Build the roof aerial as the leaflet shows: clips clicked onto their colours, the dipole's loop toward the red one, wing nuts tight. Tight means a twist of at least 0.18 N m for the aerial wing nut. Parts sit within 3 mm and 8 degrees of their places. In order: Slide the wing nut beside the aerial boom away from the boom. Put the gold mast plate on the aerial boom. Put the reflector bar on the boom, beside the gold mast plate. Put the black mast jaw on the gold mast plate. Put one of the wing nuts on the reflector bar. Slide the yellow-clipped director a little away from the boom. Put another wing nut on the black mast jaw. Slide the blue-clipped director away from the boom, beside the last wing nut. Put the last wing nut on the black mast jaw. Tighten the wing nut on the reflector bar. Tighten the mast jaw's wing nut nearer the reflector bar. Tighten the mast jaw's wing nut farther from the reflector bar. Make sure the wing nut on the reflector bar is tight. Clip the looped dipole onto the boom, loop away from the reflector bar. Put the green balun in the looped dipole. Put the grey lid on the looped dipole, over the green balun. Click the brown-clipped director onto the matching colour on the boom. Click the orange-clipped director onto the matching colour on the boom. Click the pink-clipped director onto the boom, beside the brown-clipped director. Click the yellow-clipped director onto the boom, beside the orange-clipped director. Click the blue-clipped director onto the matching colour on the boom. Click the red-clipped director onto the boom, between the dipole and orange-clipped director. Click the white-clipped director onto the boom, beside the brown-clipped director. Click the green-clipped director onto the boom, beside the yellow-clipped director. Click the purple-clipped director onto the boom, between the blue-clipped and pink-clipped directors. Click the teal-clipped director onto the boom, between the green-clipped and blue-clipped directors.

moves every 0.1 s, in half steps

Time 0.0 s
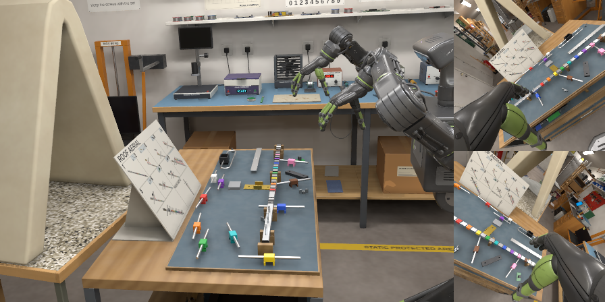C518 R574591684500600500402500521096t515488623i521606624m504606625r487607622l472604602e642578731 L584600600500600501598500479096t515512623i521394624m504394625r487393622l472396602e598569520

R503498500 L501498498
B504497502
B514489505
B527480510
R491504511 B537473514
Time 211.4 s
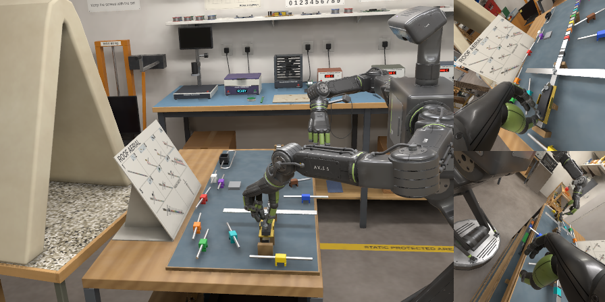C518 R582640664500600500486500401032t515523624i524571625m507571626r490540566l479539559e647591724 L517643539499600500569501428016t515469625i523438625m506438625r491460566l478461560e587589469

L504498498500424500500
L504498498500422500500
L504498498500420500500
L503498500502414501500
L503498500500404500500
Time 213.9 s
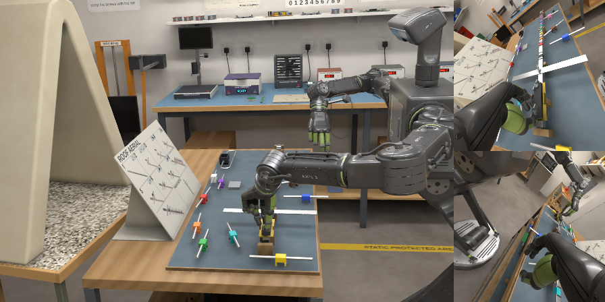C518 R582640664499600500486500401032t515523624i524571625m507571626r490540566l479539559e647592724 L517647540499600500525500403016t515469624i524438626m506438625r491460566l478461560e582588472

L503500503500596500500t500499500e442508548
L503498503500608500500
L505498504500616500500i499501500
L505500504500620500500e426504587
L506498502500620500500
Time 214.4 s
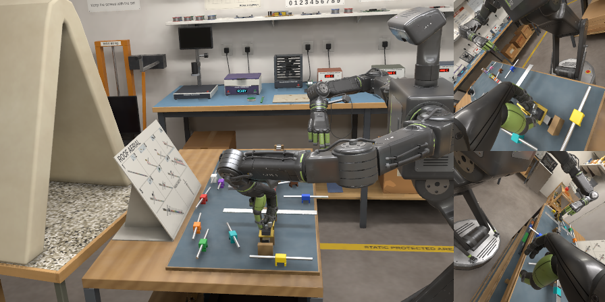C518 R582640664500600500486500401032t515523624i524571625m507571626r490540566l479539559e647592724 L518647541499600501429500430016t516469624i523438626m506438625r491460566l478461560e564591489

L506496502499616502500e446496586
L504494501497548500500t499499500
L500486497497452500500t499498500i500501499e516494469
Re497498500 L499482492499398502500t498498500i500499500e546492426
L499482492500384500500t499499500e561492415
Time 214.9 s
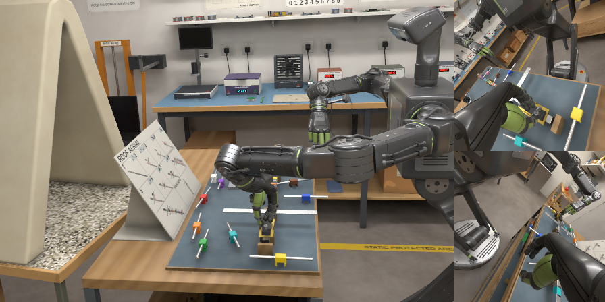C518 R582640664500600499486499401032t515523624i524571625m507571626r490540566l479539559e648592724 L518645542499600500430500429015t515468624i523439625m506438625r491460566l478461560e563590491

L501488493500380500500e574490413
L500490494502378501500t500501500e581488417
L501494496502388501500e576490431
L503496497502404501500
L503498497500414503500t501500500e549484466
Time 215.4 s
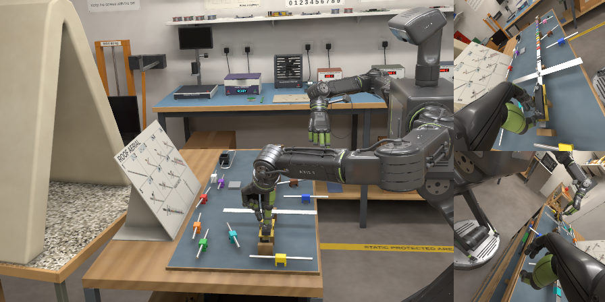C518 R582640664499600500485500401032t515523624i524571625m507571626r490540566l479539559e648592724 L517643540500600500526500403016t514469625i523438626m506438625r491460566l478461560e581587473

L503496497500420503500
L504496498502426501500
L506498500502428501500
L506498500502428501500e508486497
L503496500502428501500
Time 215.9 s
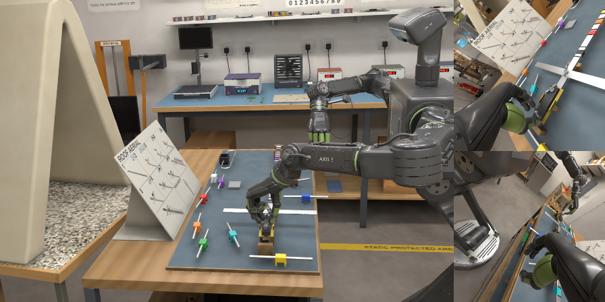C518 R582640664500600500486500401032t515523624i524571625m507571626r490540566l479539559e647592724 L518643539499600500586501449016t515469625i523438626m506438625r491460566l478461560e588583468

L501496498502428501500
L503498500500422500500
L504498501500412500500e453488533
L503498503500404500500
L503502503500394500500e422480570
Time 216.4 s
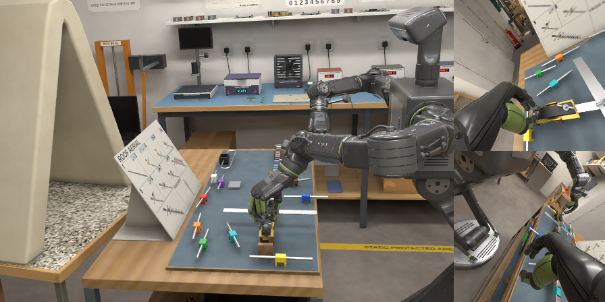C518 R582640664499600500486500401032t515523624i524571625m507571626r490540566l479539559e647592724 L519643539499600501596501527016t515469625i523438626m506438625r491460566l478461560e579581475

L504508501500386500500
L504512501498382499500e422498589
L506516502498386499500e431506591
L505510504498424499500
L504504501
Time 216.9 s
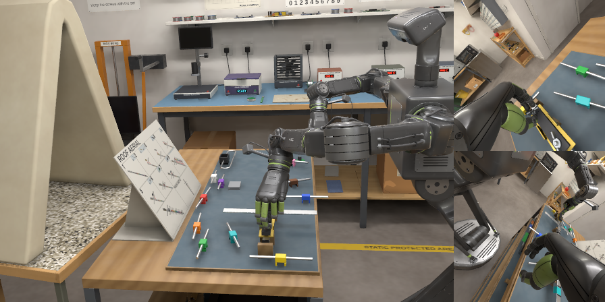C518 R582640664500600500486499401032t515523624i524571625m507571626r490540566l479539559e647592724 L519647541498600501542500591016t515469625i523438626m506438625r491460566l478461560e561580495

hold
hold
hold
hold
hold
